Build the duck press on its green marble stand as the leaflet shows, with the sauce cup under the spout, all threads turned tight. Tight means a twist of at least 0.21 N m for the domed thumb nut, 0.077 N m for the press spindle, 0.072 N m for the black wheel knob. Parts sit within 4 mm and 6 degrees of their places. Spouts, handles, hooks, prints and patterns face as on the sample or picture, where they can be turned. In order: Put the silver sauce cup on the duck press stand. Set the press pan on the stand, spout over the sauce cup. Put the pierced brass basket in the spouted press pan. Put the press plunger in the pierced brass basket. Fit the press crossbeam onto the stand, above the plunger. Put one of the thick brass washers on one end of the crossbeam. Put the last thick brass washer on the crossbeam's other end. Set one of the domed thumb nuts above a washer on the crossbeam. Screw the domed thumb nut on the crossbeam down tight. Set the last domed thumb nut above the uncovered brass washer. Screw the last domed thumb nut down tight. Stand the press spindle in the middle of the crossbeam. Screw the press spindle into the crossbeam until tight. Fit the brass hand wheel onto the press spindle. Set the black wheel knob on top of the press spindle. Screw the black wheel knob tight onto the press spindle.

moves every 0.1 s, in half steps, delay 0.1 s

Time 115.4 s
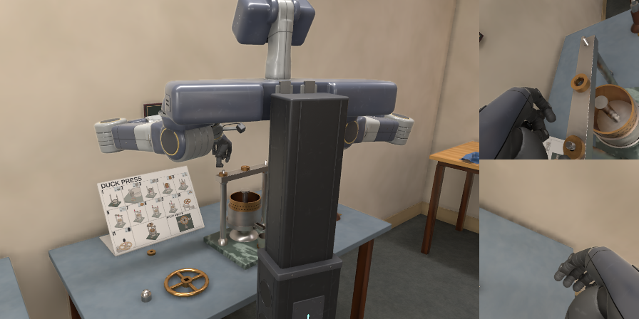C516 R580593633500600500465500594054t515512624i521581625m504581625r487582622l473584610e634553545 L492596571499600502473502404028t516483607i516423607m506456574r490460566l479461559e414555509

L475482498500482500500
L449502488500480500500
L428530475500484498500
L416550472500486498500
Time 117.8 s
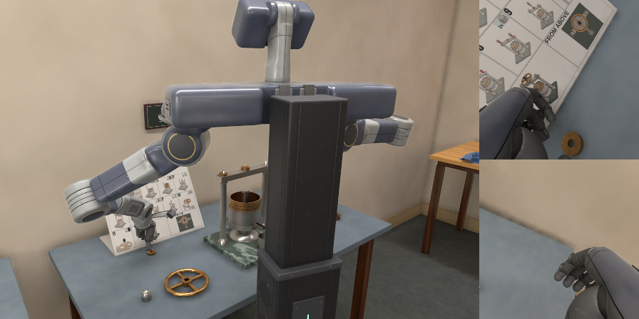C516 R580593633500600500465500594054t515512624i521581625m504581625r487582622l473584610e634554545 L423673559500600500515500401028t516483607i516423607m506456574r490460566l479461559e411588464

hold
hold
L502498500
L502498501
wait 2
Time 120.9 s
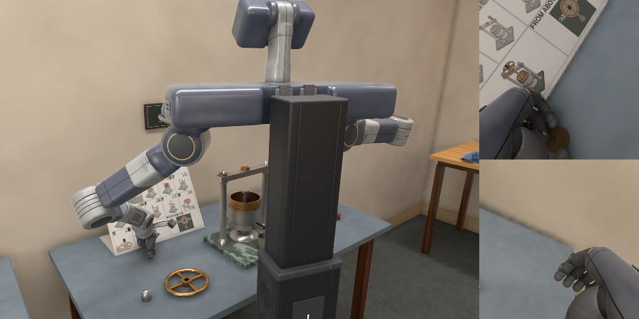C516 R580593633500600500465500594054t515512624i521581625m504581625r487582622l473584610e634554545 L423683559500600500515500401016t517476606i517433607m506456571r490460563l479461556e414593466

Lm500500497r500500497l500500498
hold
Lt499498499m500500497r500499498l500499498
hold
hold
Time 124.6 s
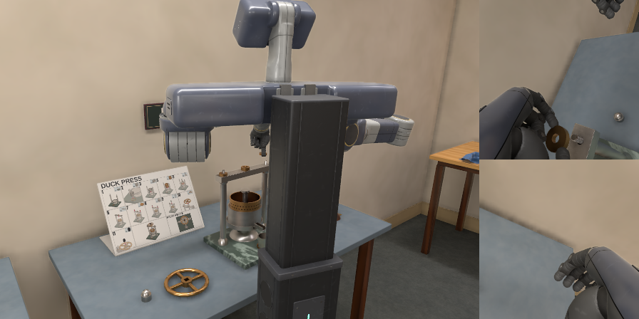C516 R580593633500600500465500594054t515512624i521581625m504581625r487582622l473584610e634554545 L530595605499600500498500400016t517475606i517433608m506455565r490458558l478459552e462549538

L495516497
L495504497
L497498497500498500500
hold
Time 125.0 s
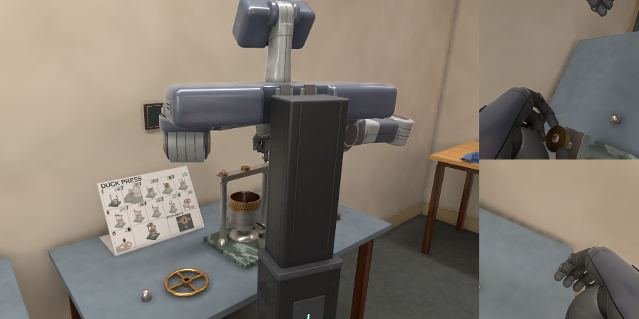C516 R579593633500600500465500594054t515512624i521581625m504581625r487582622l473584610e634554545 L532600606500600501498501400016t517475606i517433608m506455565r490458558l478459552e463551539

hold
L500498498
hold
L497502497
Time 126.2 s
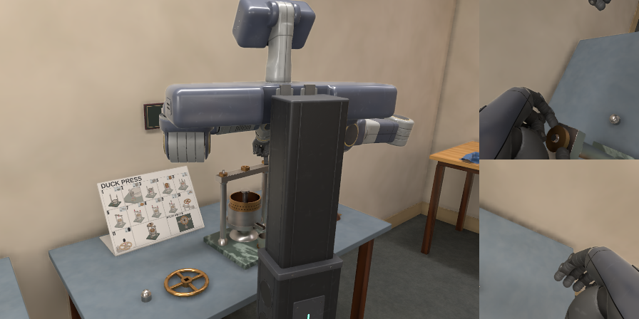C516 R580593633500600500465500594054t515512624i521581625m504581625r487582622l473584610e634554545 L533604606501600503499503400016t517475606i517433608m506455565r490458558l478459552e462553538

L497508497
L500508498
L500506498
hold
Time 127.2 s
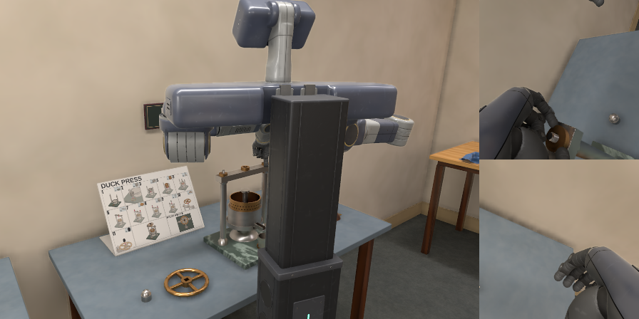C516 R580593633500600500465500594054t515512624i521581625m504581625r487582622l473584610e634554545 L533606606501600503499503400016t517475606i517432608m506455565r490458558l478459552e462554538

L499494496t499506501i499492500m500501502r500500502l500501501
L497482497t499506501m500501505l501502503
L497468497t500504500m500501507r501503504l501502503
L500458498m500500506r501503504l500501505e502476501
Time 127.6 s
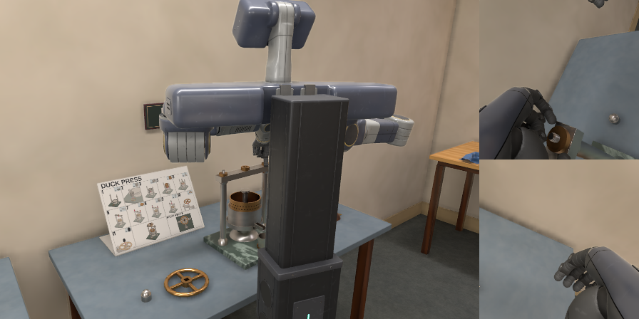C516 R580593633500600500465500594054t515512624i521581625m504581625r487582622l473584610e634554545 L533605606501600503499503400025t516481607i516426608m506456566r490458559l478460553e462554538

L500456498m500500504r500502503l500500504e502472501
L499472496r500500502
Lm500500502l501500502
Lm500500501r500499501
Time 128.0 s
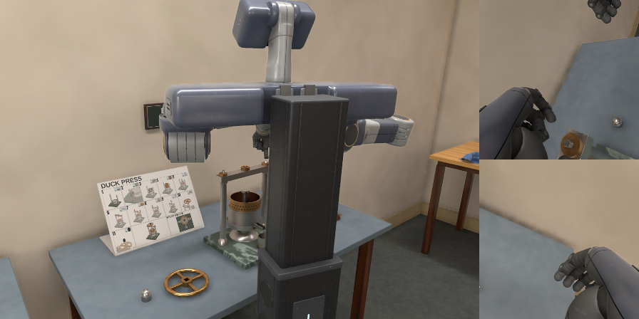C516 R580593633500600500465500594054t515512624i521581625m504581625r487582622l473584610e634554545 L532596606501600503499503400029t516483607i516423608m506456573r490461563l478461558e462549538

Lr500499501l500500501
Lr500499501
Lr500499501
L497498497
L497498495
Lr500500501
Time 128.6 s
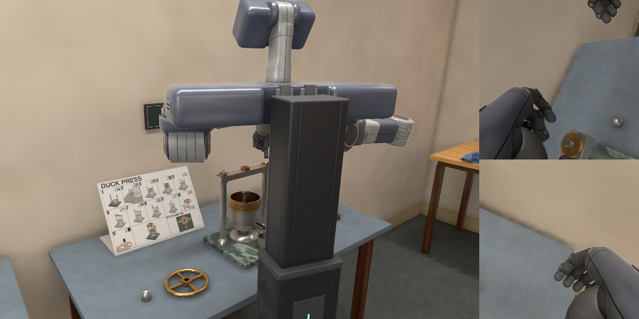C516 R580593633500600500465500594054t515512624i521581625m504581625r487582622l473584610e634554545 L532596606501600503499503400029t516483607i516423608m506456574r491460565l478461560e462549538

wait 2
Rt500499501i499501501
Rt500494501i498507501m500490497r501493498l500498500
Rt500486501i496516501m501471480r501473487l502482498
Rt500480499i495520499m502465462r502462468l505464485
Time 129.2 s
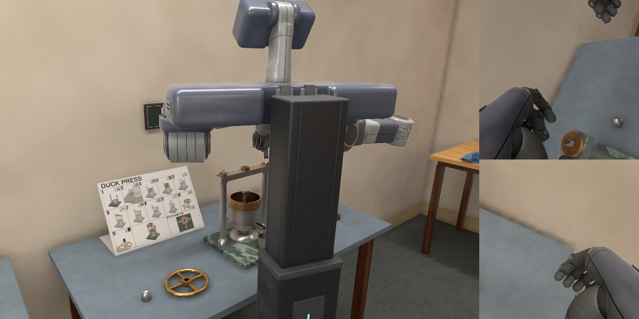C516 R580593633500600500465500594056t515511625i521584626m504579624r487581621l473584610e634554545 L532596605501600503499503400029t516483607i516423608m506456574r491460566l478461560e462549538

Rt500482498i496516497m502476457r502468453l506458460
Rm501491471r502484463l503476456
Rr501496481l501493471
Rm500500496l501500489
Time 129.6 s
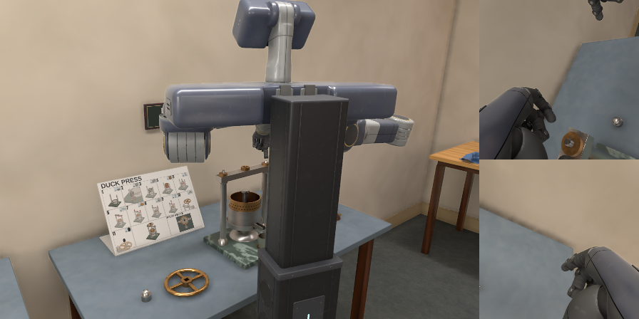C516 R580593633500600500465500594070t515489623i516604624m506544579r490540575l479538573e634554545 L532596605501600503499503400029t516483607i516423608m506456574r491460566l478461560e462549538

Rr500501495l501500495
hold
R497502497502496500500t500507501i499486502 L498490499
R493510496502488500500t500511501i499482502l500500499 L499474502
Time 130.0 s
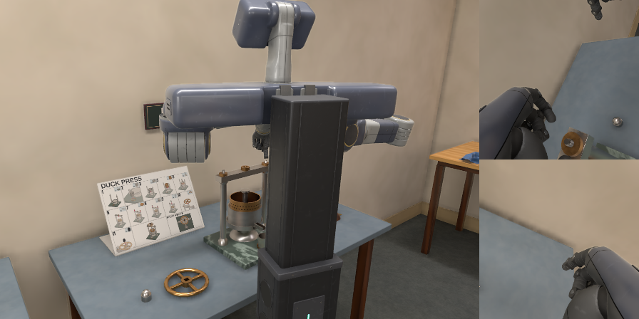C516 R580593633500600500465500594071t515488623i515605624m506544575r490540568l479539561e634554545 L532596605501600503499503400029t516483607i516423608m506456574r491460566l478461560e462549538

R484528496500482500500t500514501i500484501 L481466497
R473556499500482500500t500512500i500488500 L445476479
R463578499500484500500t500512500i500490500e483542513 L415490466498498500500e416496480
R456584499500486500500t500512500i500495500e481540513 L403498459e408500472
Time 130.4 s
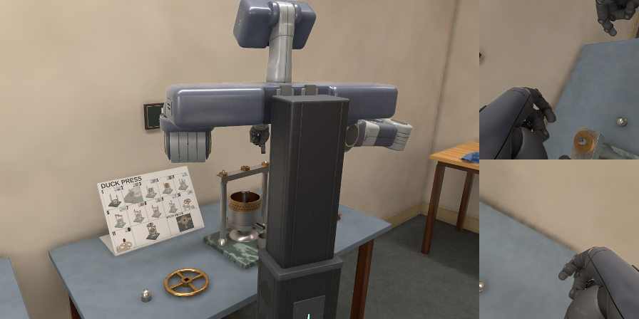C516 R577600633500600500454500589047t515503625i515586625m506544575r490540567l479539560e632559546 L527591604500600503499503400029t516483607i516423608m506456574r491460566l479461560e457547537

R456586499500486500500t500505500i500496500 L400500456e406506464
R459588500500486500500t500504500 L402502455500498500500e409506457
R461590500502486500500t500503500 L404502455498498500500e415506452
R461588500502486500500t500501500i500498500 L404504455498498500500
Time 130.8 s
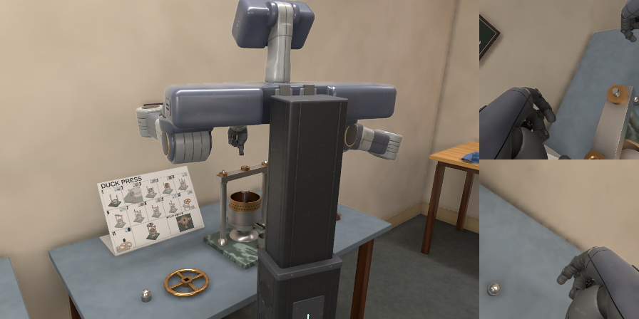C516 R568618633500600499446500584034t515512624i515580625m506544575r490540567l479539560e627569548 L508591596501600503500503400029t516483607i516423608m506456574r491460566l479461560e436548529

R459588500500486500500t501508499i501490499m500500498r500500498l500500499 L404504456498498500500
R457588501500486500500t500501500i501500500m500500499r500500499l500500499e458540515 L402502457e426506430
R457588501502486500500i500502500l501500500e455538516 L402502455498498500500e431502423
R459588500502486500500m500500501r500500501l500500501e452540514 L402504455e438508419
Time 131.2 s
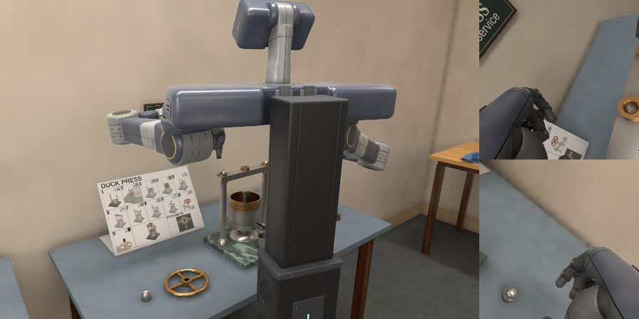C516 R558641634500600499436500577026t515518624i516573625m506544573r490540565l479539559e620579551 L484592585500600502502502400029t516483607i516423608m506456574r491460566l479461560e418550514

R461584500500488500500e450538515 L402504457498498500500e445512415
R467572500500490500500e454532512 L402504457e452512411
R477556500502492501500e461526508 L402504457498498500500e460512407
R487540497 L402502457e468512409
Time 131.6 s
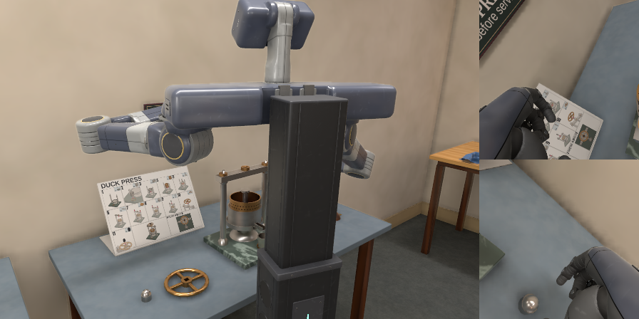C516 R550657634500600499429501571030t515515625i515578625m506544574r490540566l479539560e609587554 L465593577500600501503501400029t516483607i516423608m506456574r491460566l479461560e406552494

R495522497 L404502456500498500500e477516409
R500508498500500500500 L404504455e485514411
L409502459498498500500e489510418
L421502465498498500500e496508435
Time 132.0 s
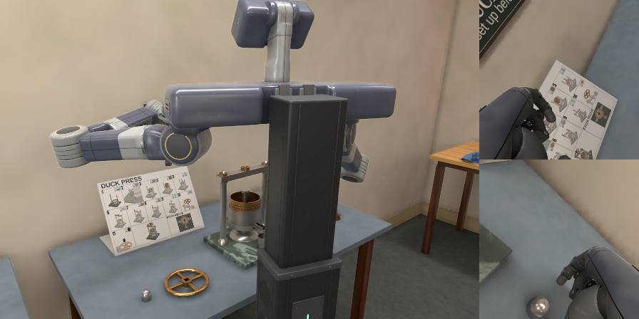C516 R548665634500600500427500569030t515515625i515578625m506544574r490540566l478539560e605590554 L441594566500600501504501400029t516483607i516423608m506456574r491460566l479461560e400555473

L437502473e500510452
L458502480e499504465
L476500486e502504483
L490498492e501502496
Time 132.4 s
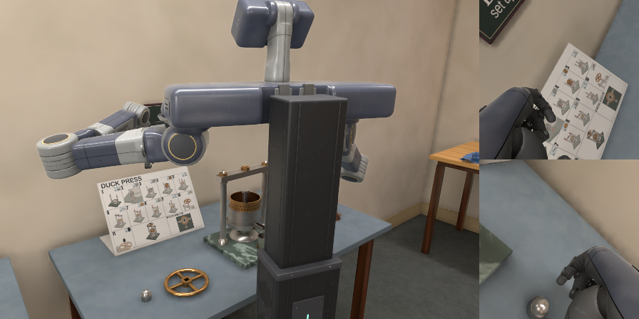C516 R548665634500600500427500569030t515515625i515578625m506544574r490540566l478539560e605590554 L427595559500600500505500400029t516483607i516423608m506456574r491460566l479461560e400557461

L500500498500498500500
hold
L502498500
hold
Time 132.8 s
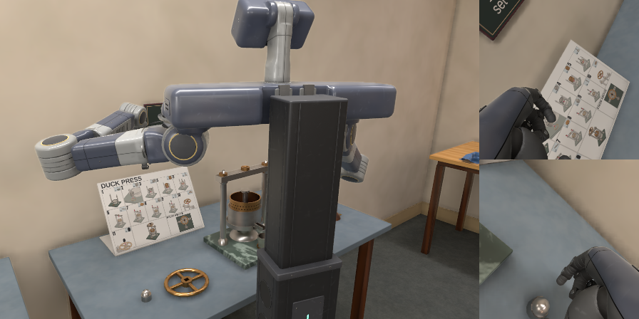C516 R548666634500600500427500569030t515515625i515578625m506544574r490540566l478539560e605590554 L425595559500600500506500400029t516483607i516423608m506456574r491460566l479461560e400557459

L501498498
L503498497
L504498499
hold
hold
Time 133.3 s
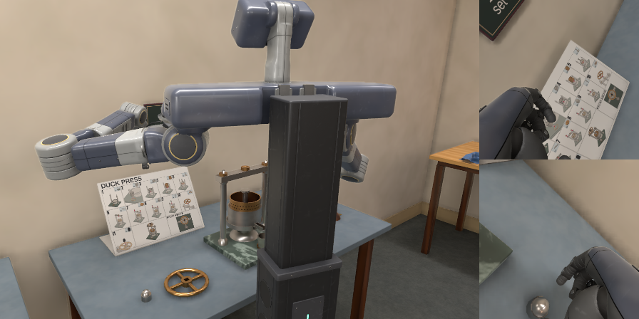C516 R548665634500600500427500569030t515515625i515578625m506544574r490540566l478539560e605590554 L426595559500600500506500400029t516483607i516423608m506456574r491460566l479461560e400557460

hold
R500514498
R499528496
R501538496500498500500
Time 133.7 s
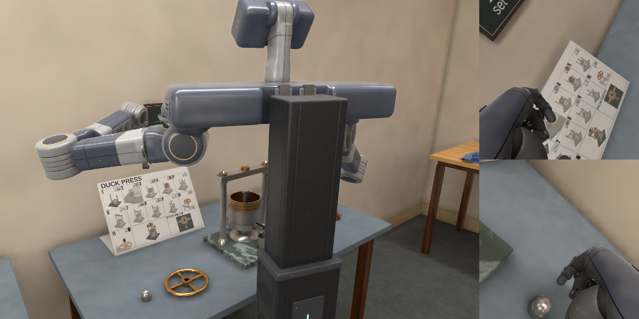C516 R548668634500600500427500568030t515515625i515578625m506544574r490540566l478539560e605591554 L426595559500600500506500400029t516483607i516423608m506456574r491460566l479461560e400557460

R501538498
R501532498
R500520498
R500510498
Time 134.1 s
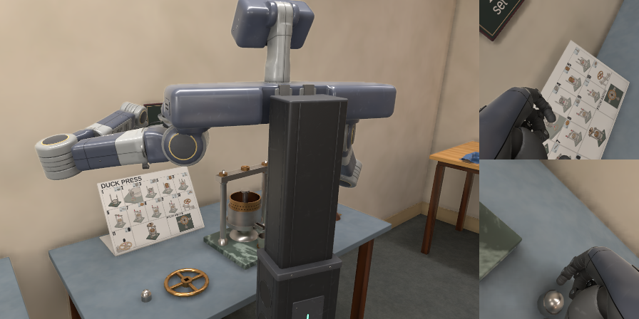C516 R548676634500600500426500568030t515515625i515578625m506544574r490540566l478539560e600594554 L425595559500600500506500400029t516483607i516423608m506456574r491460566l479461560e400557460

R501502498
R501498498
hold
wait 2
R500496500
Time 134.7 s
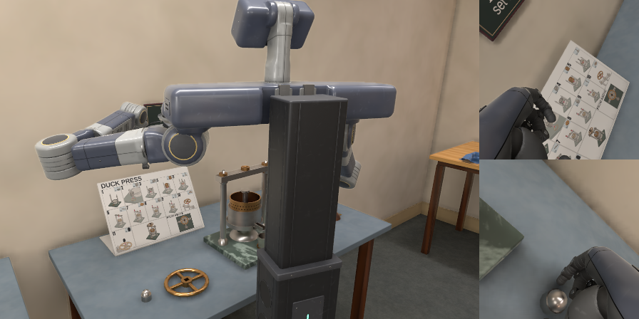C516 R548677634500600500426500568030t515515625i515578625m506544574r490540566l478539560e599595554 L426595559500600500506500400029t516483607i516423608m506456574r491460566l479461560e400557460

hold
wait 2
Rt500510500i500492500
R500500498t500513500i500488500
Rt500513500i500488500
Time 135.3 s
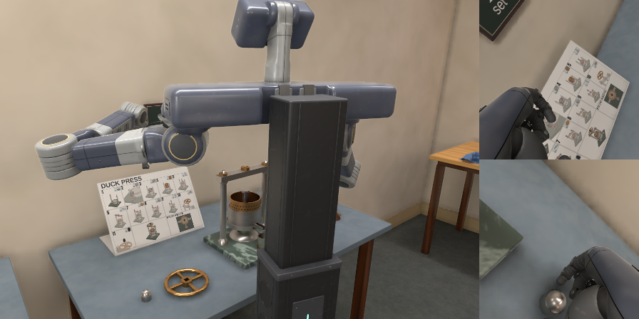C516 R548676634500600500427500568028t515517625i515576625m506544574r490540566l478539560e599595554 L426595559500600500506500400029t516483607i516423608m506456574r491460566l479461560e400557460

Rt500502499i500498499
Rt501507498i501493498m500500498r500500498l500500498
Rt501515495i502485495m500500497r500500497l501500497
R501498498t502520494i503481494m500500497
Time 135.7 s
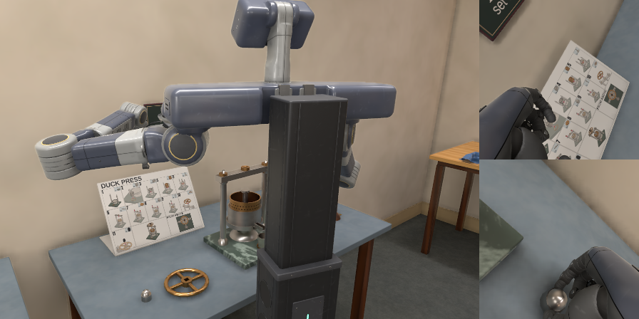C516 R548677634500600500426500568015t515526624i515568625m506544574r490540566l478539560e599595554 L425595559500600500506500400029t516483607i516423608m506456574r491460566l479461560e400557460

Rm500500497r500500497l501501497
Rt502520494i502480494m500500497r500500497
Ri502480494m500500497r500500497l501500498
R501494498m500500497r500500497l500500498
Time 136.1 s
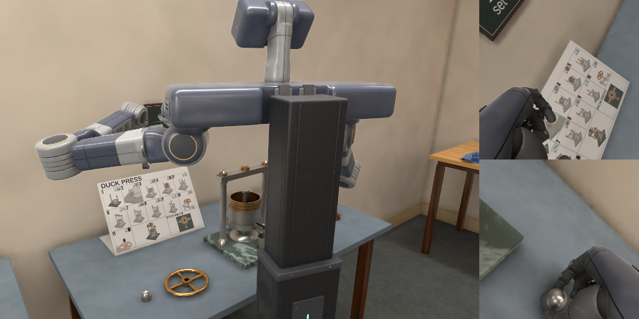C516 R548677634500600500427500568013t515528624i516567625m506544570r490540563l479540556e599595554 L426595559500600500506500400029t516483607i516423608m506456574r491460566l479461560e400557460

R501478498m500500497l500500498
R499460496502498500500t503521494m500500497r500501497l500500498
R494446485502488500500e530478503
R489436472500476500500m500500497r500501498l500501498
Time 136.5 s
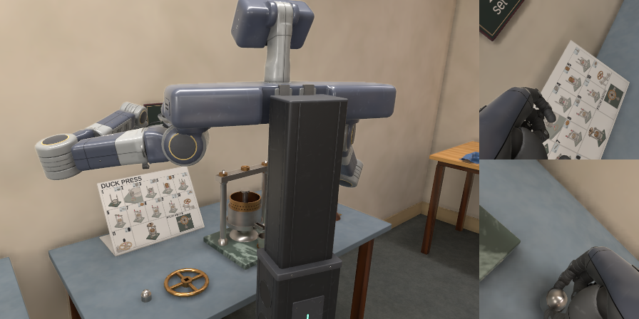C516 R548672634500600501426500567013t515527624i516566625m506544566r490540559l479540553e602594553 L425595559500600500506500400029t516483607i516423608m506456574r491460566l479461560e400557460

R486436469500470500500
R483444467498470500500
R487458474498476500500m500501499r499501499l500501499
R492470485500484500500
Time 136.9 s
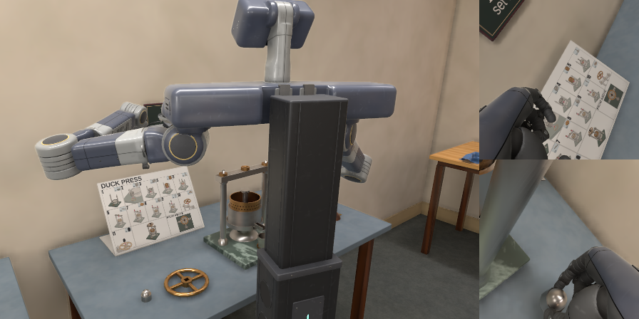C516 R545661629500600501415500553012t515528624i516567625m506544563r490541557l478541552e608589553 L426595559500600500506500400029t516483607i516423608m506456574r491460566l479461560e400557460

R498482492
R499492496500498500500r500502499
hold
hold
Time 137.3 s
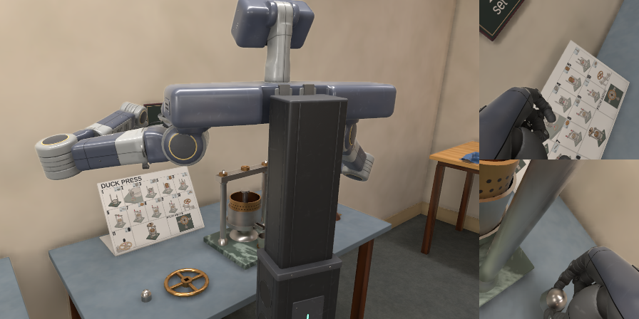C516 R543655626500600501411500545013t515528624i516567625m506545563r490542556l478542551e609588553 L426595559500600500506500400029t516483607i516423608m506456574r491460566l479461560e400557460

hold
R501500498
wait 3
R501496498 L500496498
R501488498e500484506 L500488498e499488502
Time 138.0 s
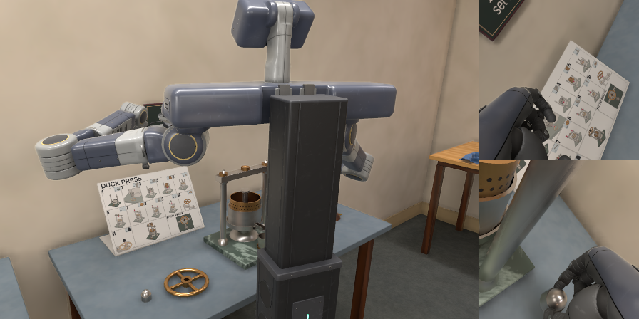C516 R544656626500600500410500545013t515528624i516567625m506545563r490543556l478542551e609588553 L426595559500600500506500400029t516483607i516423608m506456574r491460566l479461560e400557460

R501476498e500472506 L501476498e499476502
R500464498e497464503 L501466498e501466504
R500454498e497458503 L501456498e499458504
R500446498e499454504 L501448498e499454504
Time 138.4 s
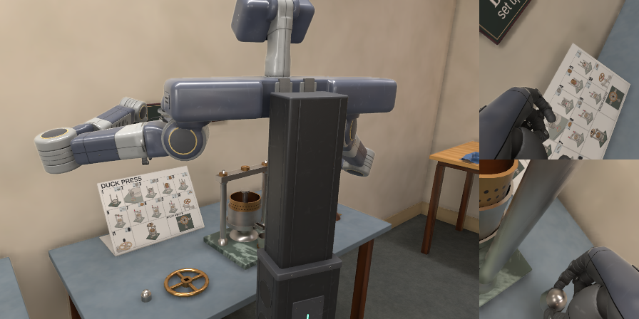C516 R544651626500600500411500545013t515528624i516567625m506545563r490543556l478542551e610583553 L425590559500600500506500400029t516483607i516423608m506456574r491460566l479461560e400552460

R501448498e500456502 L501450498e499456504
R501456498e499458502 L501456498e499460504
R501460498e497460503 L500458498e501462504
R500458498e497460503 L500458498e500460502
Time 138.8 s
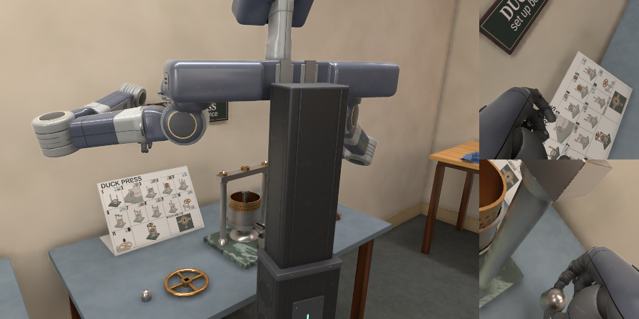C516 R544640626500600500411500545013t515528624i516567625m506545563r490543556l478542551e610573554 L426579559500600500506500400029t516483607i516423608m506456574r491460566l479461560e400542460

R500460498e497462503 L501462498e500460502
R500460498e497462503 L501462496e501462504
R501460498e496462501 L501462496e501464504
R501456496e497458503 L501458498e501460504
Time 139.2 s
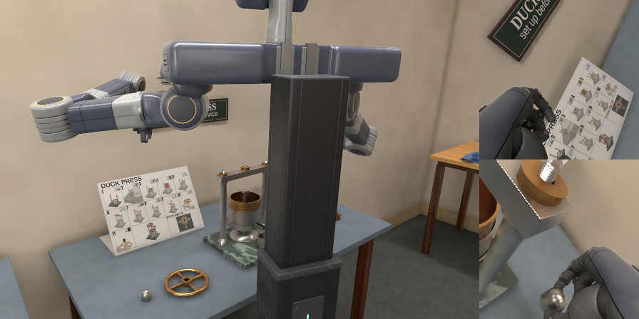C516 R543632626500600500411500545013t515528624i516567625m506545563r490543556l478542551e610564554 L425570559500600500506500400029t516483607i516423608m506456574r491460566l479461560e400534460

R501456496e497458503 L501456498e499458504
R501456498e497458503 L501456498e499458504
R501458498e497458503 L501458498e499458504
R501458498e497458503 L500458498e499458504
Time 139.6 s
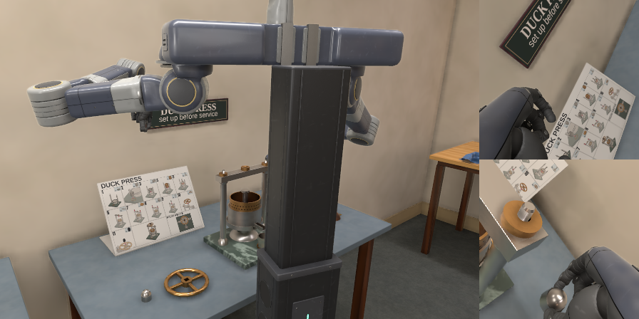C516 R544622626500600500410500545013t515528624i516567625m506545563r490543556l478542551e610555553 L426561559500600500506500400029t516483607i516423608m506456574r491460566l479461560e400524460

R500458498e495460503 L500458498e499460504
R500460498e495460503 L501462498e501462504
R501468498e492462502 L501470498e500464502
R501478498e492474502 L501480498e500474502
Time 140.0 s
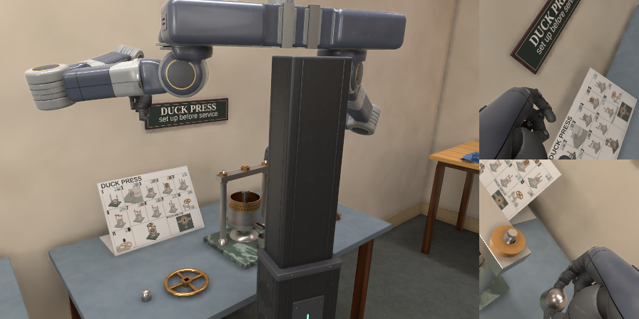C516 R543613626500600500411500545013t515528624i516567625m506545563r490543556l478542551e610546553 L425552559500600500506500400029t516483607i516423608m506456574r491460566l479461560e400515460

L501490498
hold
Rt504520493
hold
